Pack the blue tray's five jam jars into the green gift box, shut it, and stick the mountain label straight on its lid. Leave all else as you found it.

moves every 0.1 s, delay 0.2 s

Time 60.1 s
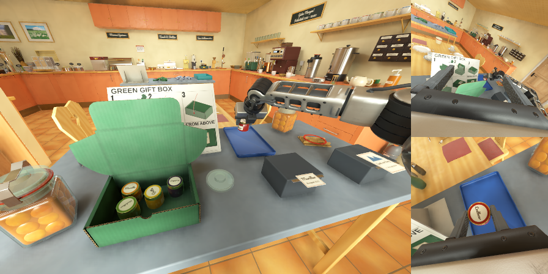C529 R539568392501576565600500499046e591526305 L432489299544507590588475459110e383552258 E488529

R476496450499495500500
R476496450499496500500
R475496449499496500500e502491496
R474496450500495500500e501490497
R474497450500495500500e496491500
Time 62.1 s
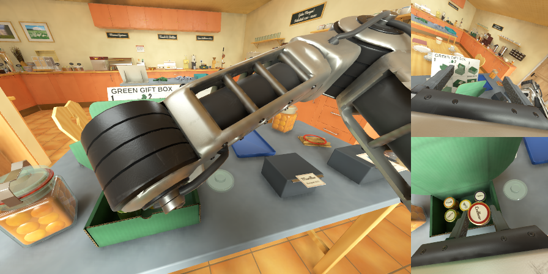C529 R481562307485576563597499523046e550505308 L432489299544507590588475459110e383552258 E488529

R499502502
R497508511
R495517519
R496529517
R498537509500499501500
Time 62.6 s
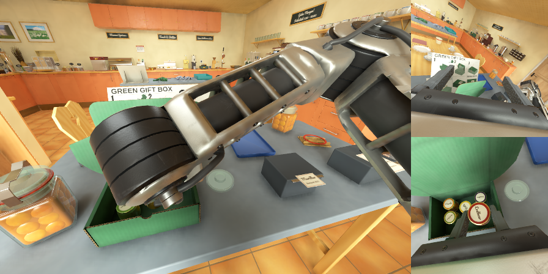C529 R479566311485576563597499523046e550508309 L432489299544507590588475459110e383552258 E488529

R499538504
R499535502
R500529501e492513504
R500521500500500500510
R500511500500500500509
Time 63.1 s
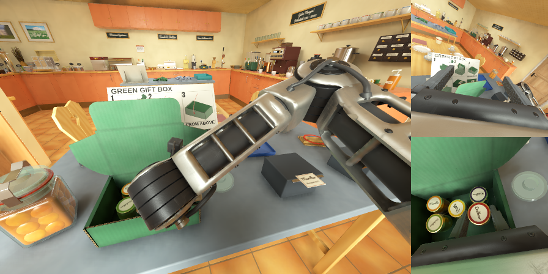C529 R479585314484576563597500524046e546518313 L432489299544507590588475459110e383552258 E488529

hold
hold
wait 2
R500484499 L494511507496499503492
R501468498 L488523514492498506481
R502456498 L483533519489497509500
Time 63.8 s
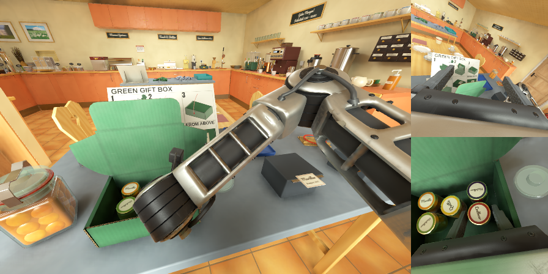C529 R479587314484576563597500524055e546519313 L432490299544507590588475459110e382553257 E488529

R504451500500499500503 L480538522487497511489
R513453510501496500500e534478491 L478539523486496511500e497507491
R522460520502492501507e552487491 L478539522486496511490e498505492
R528463526502489501500e561496489 L478539520486496512500e495503490
R530464526502489501504 L476540518485496512500e490497481
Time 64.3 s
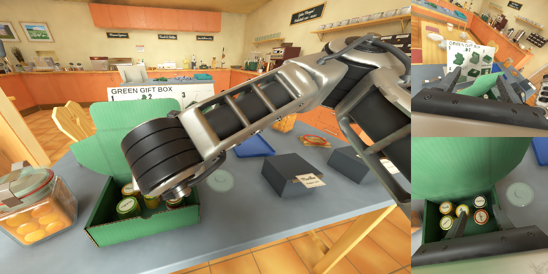C529 R483564316481576563596500528063e562508309 L422508310535534587594483469070e381558252 E488529

R529462525503490501500 L472540512485496511500e489495478
R529461523504490502503 L470538507486497511500
R529461523503491502500 L473533503489498509500
R529460523503491501500 L478524501492499507500
R528460522504491501500 L487513500495499504500
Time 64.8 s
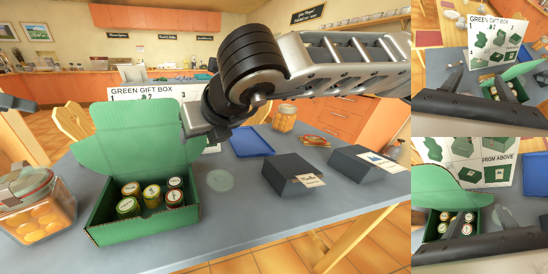C529 R498543329467572561589501546069e590511300 L408529317520562576597496477070e376557243 E488529

R527461522504491501500 L496504500
R523467519503492501500
R517475514502494501500 L500500500
R510486507
hold
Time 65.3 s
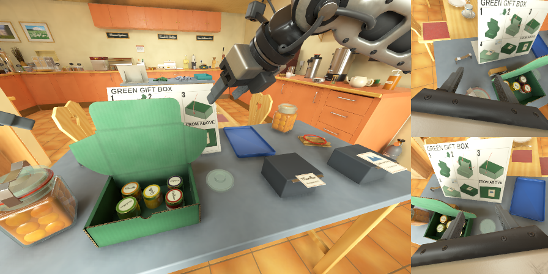C529 R512523340456567559580500559069e601515294 L403534317516567573598500478070e376557241 E488529

hold
hold
B496500502
B484500507
B468500514
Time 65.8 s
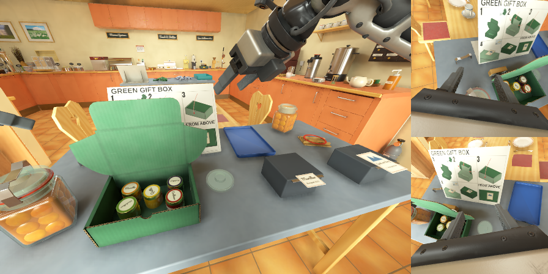C529 R514521341455567559580500560069e602515293 L403534317516567573598500478070e376557241 E488529

R500498498 B454499520
B448499522
R500500500500499500500 L500499499 B449499521
B459499518
R500501501500500500500 B474499512
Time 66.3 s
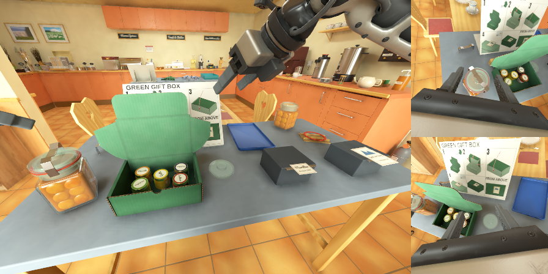C529 R513521341455567559580500560069e602515292 L403534317516567573598500478070e376557238 E488529

L500502502
hold
hold
hold
hold
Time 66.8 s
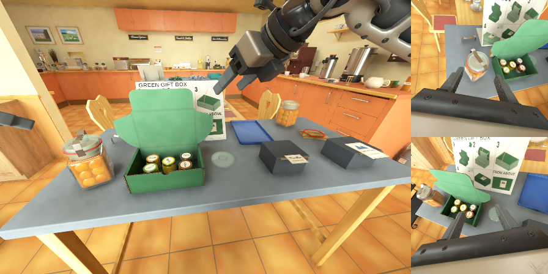C529 R513521341455567559579500561069e602515293 L403534317516567573598500478070e376557241 E488529

hold
R499504505499495499496 L504503507499505501495
R497509509499490497488 L508506513498510502487
R496514514498486496500 L511510519497514503500
R495515515498484496493 L513511521496516504492
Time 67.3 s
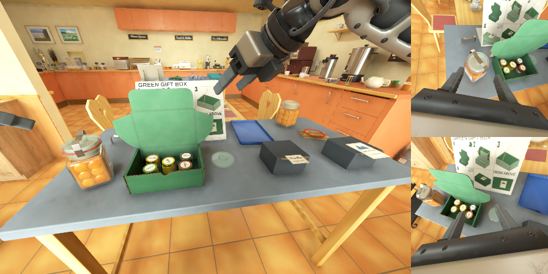C529 R513522343453568556576499565057e602517294 L404535319519568571597500474057e377557244 E488529

R495515516498483496500 L514511523496517504500
R496515516499483496492 L514510523496517503493
R495515515499483495500 L513510522496517503500e510493521
R496515515498483495493 L512509521496517504492e509489519
R496515515498482495500 L512509521497517504500e511490520
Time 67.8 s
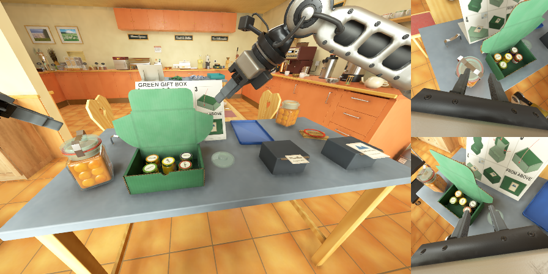C529 R511530351444574539554496584042e598521299 L411540330534574558584503446042e382555256 E488529

R497516516498482496495 L512508520497517503496e514490523
R497515516498483495500 L512508520496517503500e514485522
R497515516498483495500 L511507520496517504500e514482519
R497514515499483495500 L510506519497517504500e517482521
R497515515499483496500 L510505519497517503500e519480521
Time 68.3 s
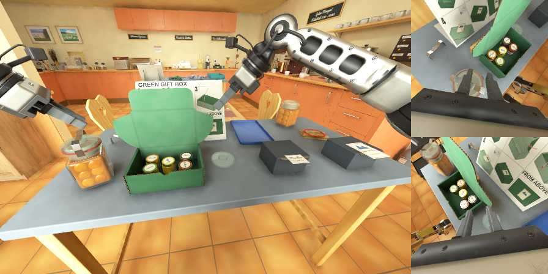C529 R509538359442580517524497597030e588524307 L418545341545580539562503422030e389548267 E488529

R497514515498483496500 L509505519497517503500
R498513515498483495500 L507503519497516503500
R499510512499486496500 L505502516498513503500
R500508509499489497500 L503501512498510502500
R500504505 L501501506499506501500
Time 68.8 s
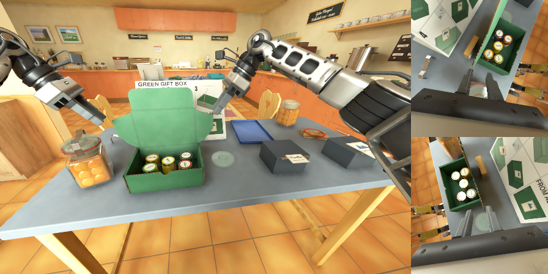C529 R507545367447585496492500600030e572525313 L422547351550585519535500406030e402535279 E488529

hold
R500500501501500500500
hold
R500500500
hold
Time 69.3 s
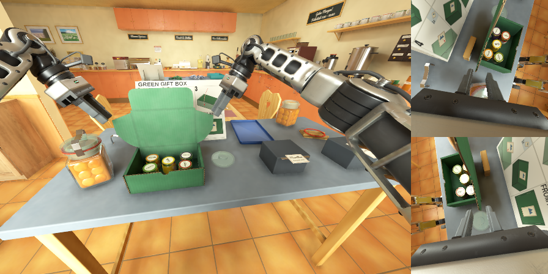C529 R507547369449586492485500599030e568524314 L423547354550586515528500404030e406532282 E488529

hold
hold
Le497497498
Le495493496
Le494490495
L500500500
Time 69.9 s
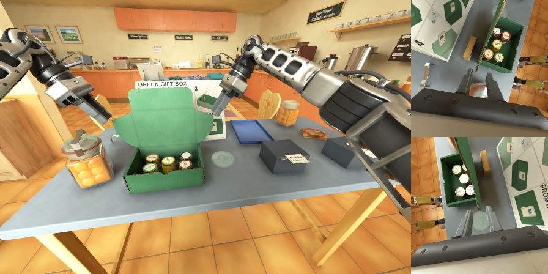C529 R507547369449586492485500599030e568525314 L423547354550586515529500404030e405531281 E488529

Le497493497
Le497491497
hold
hold
R499501500 L501502500
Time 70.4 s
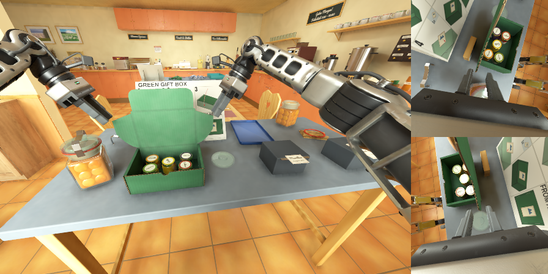C529 R507547369449586492485500599030e569525314 L423547354549586515529500404030e404527279 E488529

R494509500 L506510501
R489517499500499500500 L510518501500499500500
R488521499 L511520502
R489518499 L510517503
R494510499 L507510502
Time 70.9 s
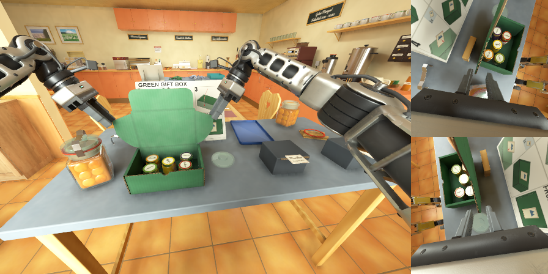C529 R504552369449586492484500599030e568528314 L426552354549586515529500404030e401532278 E488529

hold
R500500500
R500500500500500500470 L500500500500500500470
hold
hold
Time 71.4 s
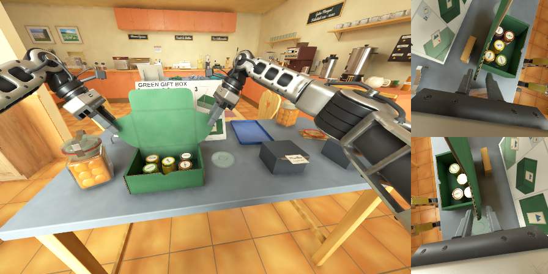C529 R502556368449586492484500599026e568529315 L428556355549586515529500404030e401533278 E488529

hold
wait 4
R500500501
hold
hold
R500500501
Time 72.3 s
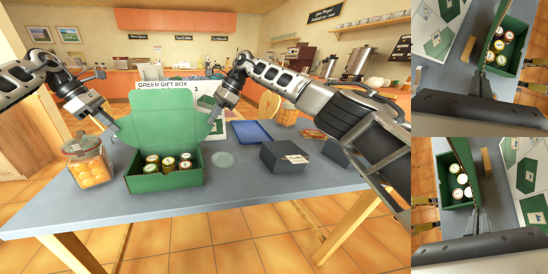C529 R502556368449586492484500599002e568529315 L428556355549586515530500404002e401533278 E488529

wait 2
R500500498500506500500 L501500499500495500500
R500500496500511500500 L502500496500489500500e484502489
R500500494500515500500 L503500494500485500500e479502483
R500500493500517500500 L504500493500483500500e480502483
R499500492500519500500 L505500493500481500500e482504483
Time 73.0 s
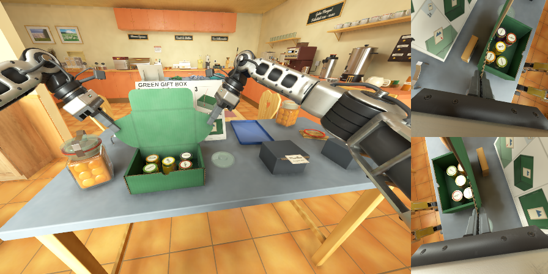C529 R502556367448586499498500600002e574529314 L428556353547586522542500409002e396534274 E488529

R499500491500519500500 L505500493501481500500
R498500491501519500500 L506500493501482500500
R498500491501518500500 L506500493502482500500
R497500491501518500500 L507500493502481500500
R497501491501519500500e508490494 L507501493502481500500
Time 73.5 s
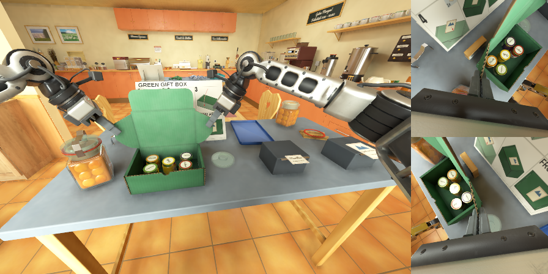C529 R502556363451585518532498595002e584528310 L431556350536585538570502429002e387536265 E488529

R496501491502519501500 L507501494503482500500
R496501492502518501500 L507502494503482500500
R495501492502518501500 L507502495504482500500
R495501492502518501500 L507502495504482499500
R494502492502518501500 L508503495504483499500
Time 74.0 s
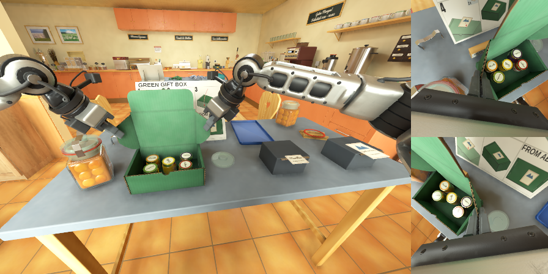C529 R500557358458583538562496578002e587524307 L435557346521582553591504458002e384535261 E488529

R494502493503518502500 L508503495505483499500
R494502493503518502500 L508504495506483499500
R494502493503518502500 L508504496506483498500
R494503493503518503500e485490503 L508505496507483498500
R494503493504518503500 L508506496508483498500e504500506
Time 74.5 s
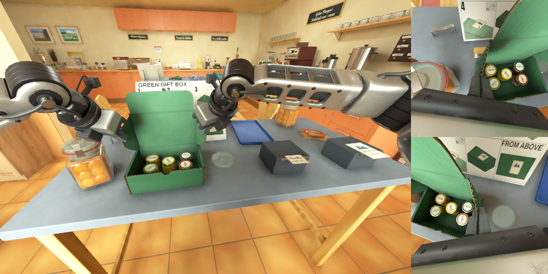C529 R497558354470578555585495553002e584520308 L439558343503577564599504490002e384534262 E488529

R493503494504517503500 L508507495510485498500e503502505
R494504494505517504500 L506509494512488498500e502506503
R495505494507515505500 L504512493515493500500
R496505493509513505500 L503515492516498502500
R498507493512508504500 L502515492514501502500
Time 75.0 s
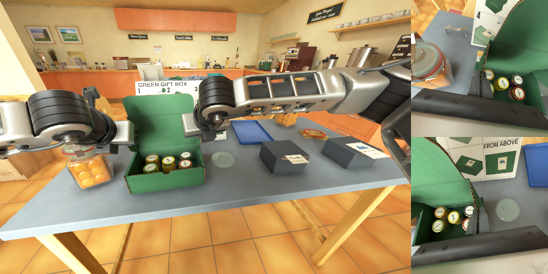C529 R494560350483568571597498525002e575517310 L442560340488561578599501515002e386536263 E488529

R500509492515503503500 L502514493510501502500
R502510493514501502500 L501510496504501501500
R501508494511500502500
hold
R499503499503500500500
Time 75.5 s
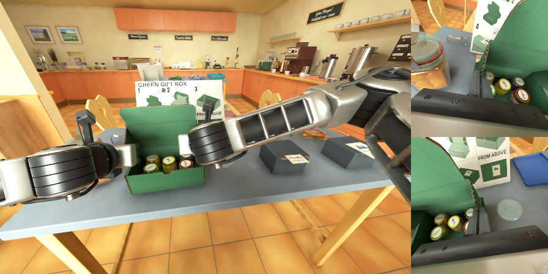C529 R494564346485549586599500517003e571520312 L443565338487546588599501514002e384542261 E488529

hold
hold
R499502500501499499520
hold
hold
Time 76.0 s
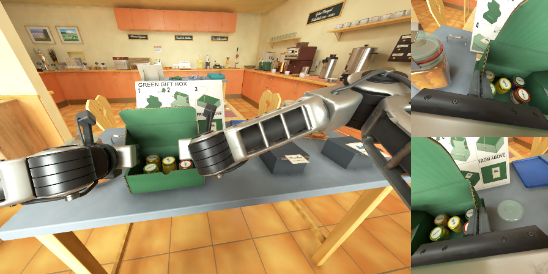C529 R494565346485547587599500517004e570521312 L443565338487546588599501514002e383542261 E488529

hold
R501499498
R502495490
R503488480e500489497
R504481473499498499500e502483494
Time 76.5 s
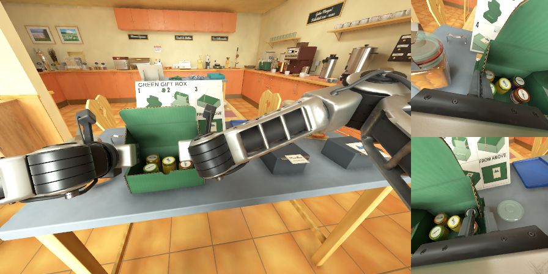C529 R494564344485546587598499517022e570520312 L443565338487547587599501514002e384542261 E488529

R503476473499495497506
R500474486498490495500
R496473500497485493504
R494473508497483492500
R494474508497483491504
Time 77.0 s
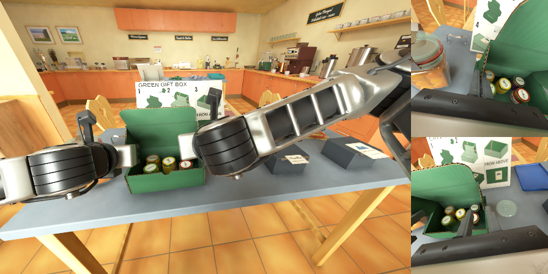C529 R494552335476550583595493531033e576513308 L443565338487547587599501514002e383542261 E488529

R493474507497483491500
R493475507497483492505
R492476506497482492500
R491478505497482492504e505494494
R489479505497483492500e499492496
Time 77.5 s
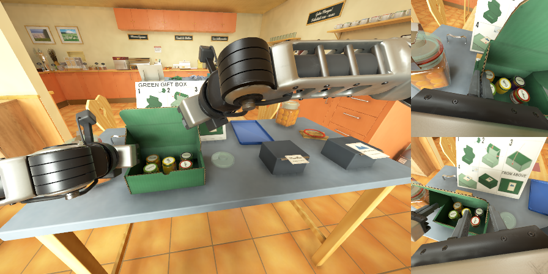C529 R491538339460559570578482560042e584510303 L443565338487547587599501514002e383542261 E488529

R487481505498483492504
R484483505498482491500
R483486506497482491504
R482489507497483492500
R481492509497483492500
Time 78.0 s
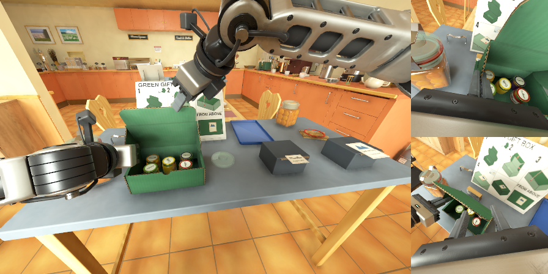C529 R483528342451570552552475582054e580507303 L443565338487547587599501514002e384542261 E488529

R480495510498483491500
R479498510498482491500
R480503510497482492500
R480506510497483492500
R480509509498483492500
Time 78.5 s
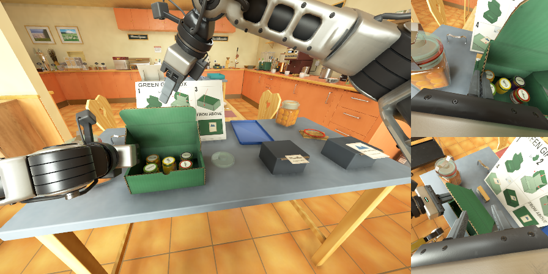C529 R473526346449580531519475595054e565508308 L443565338487547587599501514002e384542261 E488529

R480511507498483492500
R483515504497484492500
R486517499497486493500
R493518491496492496500
R500519484494498498500
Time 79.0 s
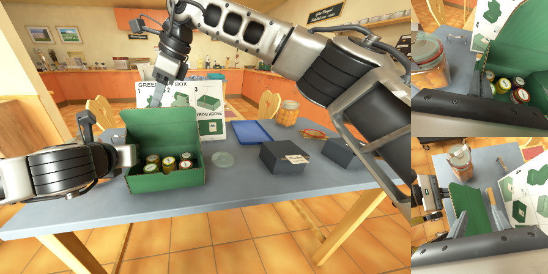C529 R464533349455588512487480597054e548511311 L443565338487547587599501514002e384542261 E488529

R503523484492500498503
R502527486491500498503
R502530489490500498500
R501529492490500498500
R500526496489499498500
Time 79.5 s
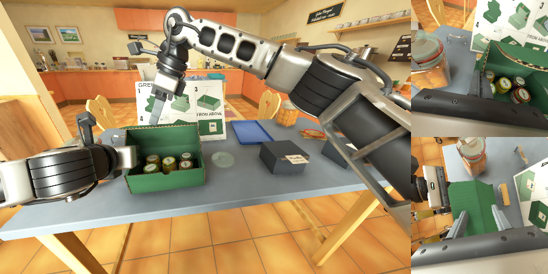C529 R464544342457590499485494599055e549517313 L443566337487546588599501514002e383542261 E488529

R500521501490500498500
R500514502494500498500
hold
hold
hold
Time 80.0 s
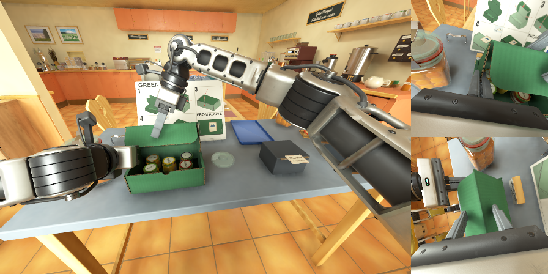C529 R464552342459590486484508598056e546522314 L443566338487547587599501514002e383542261 E488529

L500499501501499500513
hold
hold
hold
L501502494
L503506484
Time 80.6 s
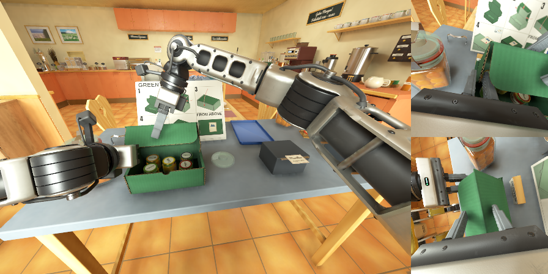C529 R464552341459590486483508598056e546522314 L443565338487547587599501514015e384542261 E488529

L504508476
L504509474
L498508483498500499500
L488507497496499499500e492497488
L484507506495499499500
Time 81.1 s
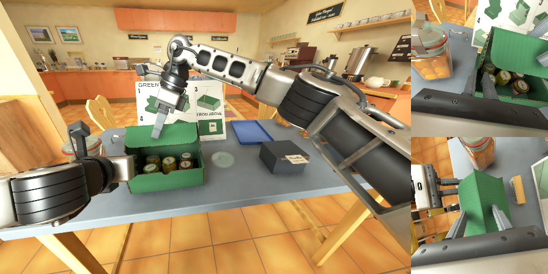C529 R464552341459590486483508598056e546522314 L444569328487547587599501514015e382544258 E488529

L487510507495499499500
R500503501503501500497 L492513504
R500506499508501501496 L497514502
R501509497514501502500 L500510500
R501511496517500503500 L500505500
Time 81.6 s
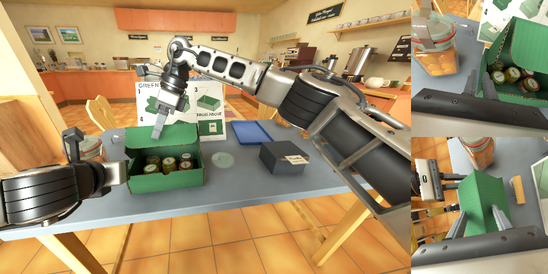C529 R464553341459590489484505599053e549522314 L438574330487553584599500516015e380545254 E488529

R501512496519500503497
R501513495519501503500
R502514495519501502497
R502515495519500502500
R502516495519500503497e513494496
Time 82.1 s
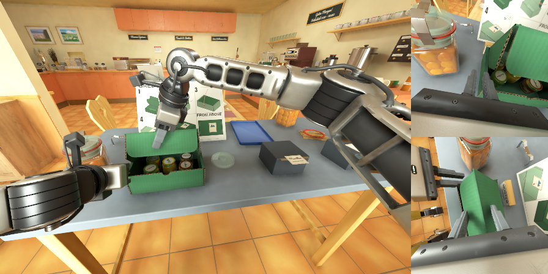C529 R464558338454587517485473595048e560520314 L438575330487552585599500516015e379546254 E488529

R502516495519500503500
R502516495518501502500
R502516496515501502500
R502516495510500502504
R502515495503500501500
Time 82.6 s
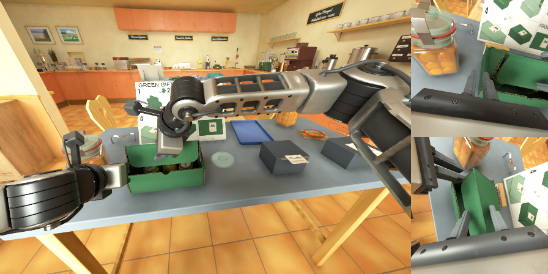C529 R465565335450574545487442580045e564518313 L438574330487552585599500516015e379546254 E488529

R501512495494500499505
R502510494487500497500
R501510493483500497504
R502515491481500497500
R501514493483500497500
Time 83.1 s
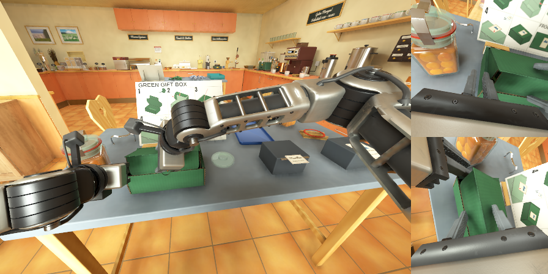C529 R465570332450576541486446583060e564521314 L438575330487552585599500516015e379546254 E488529

R501515495488500498500
R500516496493500499500
R500515498
R500512499
hold
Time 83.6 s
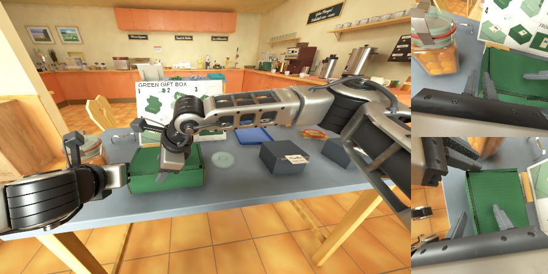C529 R466577329453585524485466593059e564525315 L438574330487552585599500516015e379546254 E488529

hold
hold
R500489498 L500492498
R502475497500500499496e502484496 L501480497498501500521
R512467503502500500500e512481493 L501473504497505500500
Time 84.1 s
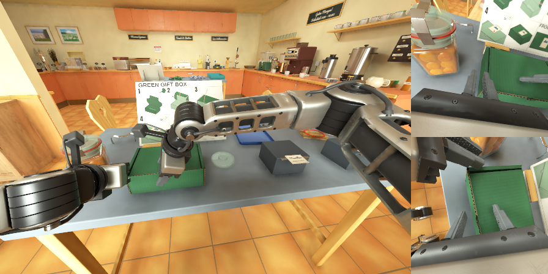C529 R466578328453585524485466593059e564525315 L438574329487553584599500516015e380545254 E488529

R524470511505500500491 L502476510495510500540
R535480521507500500500 L502482506494513501524
R541488526509499500492 L502486497493514501515
R544493528509499500500 L502489490493515500500
R544494528509500500493 L503491487493515500500
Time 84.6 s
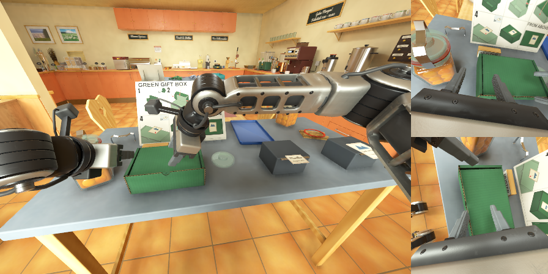C529 R480565336453582532484456589041e577520310 L439562331501560580600501498070e377538250 E488529

R544494527509500499500 L502493487495512500500e495491484
R544493527510499499497 L502494490496509500500e496492488
R544493528510499500500 L501497494498505500500e498497493
R544493528510500500500 L500499498499502500500e499502498
R544493528509500500500 Le500501500
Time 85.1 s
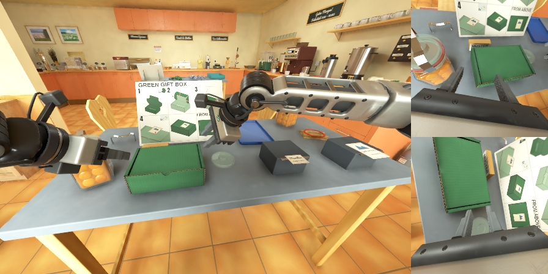C529 R503561350453575545483442579031e597525301 L440559325516567573598500479070e375535242 E488529

R543493526509500499500
R537495522508500499500
R527496517506500500500
R515497509503500500500
R505499503
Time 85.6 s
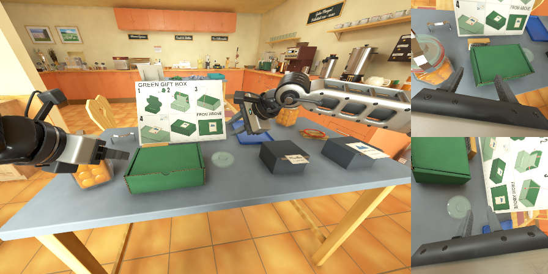C529 R524558363453568556483430570031e609530292 L440559325516567572598500478070e375535242 E488529

hold
hold
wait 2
B499500496
B496500484
B490500468
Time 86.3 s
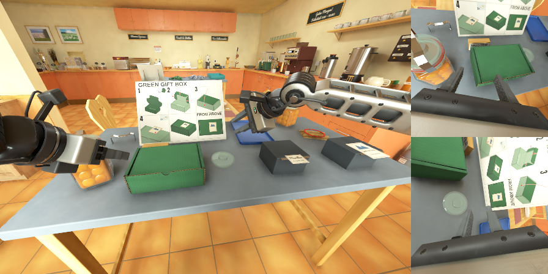C529 R525557364453568557482430569031e609530291 L440559325516567572598500478070e375535242 E488529

R502500499 L501500500 B484501452
L502500500 B480501440
B479501433
R501500500 B479501431
B479502434
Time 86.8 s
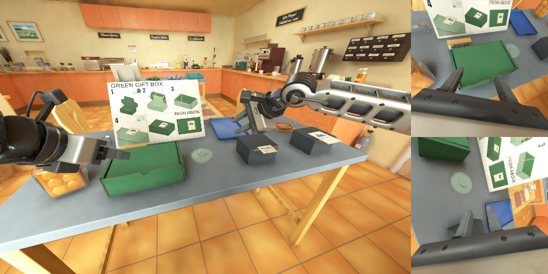C529 R525557364453568557483430569031e609530291 L441559325516567572598500478070e375535243 E488529

B481501442
R499500500 B485501454
B491500469
R498501501 L499500500 B496500486
R497501501 L498500500
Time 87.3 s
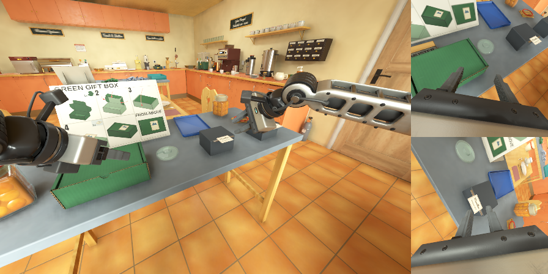C529 R525557364453567557483430569031e609531291 L440559325516567573598500478070e375535243 E488529

hold
hold
hold
R510503511503499500500
R521506522506499500500
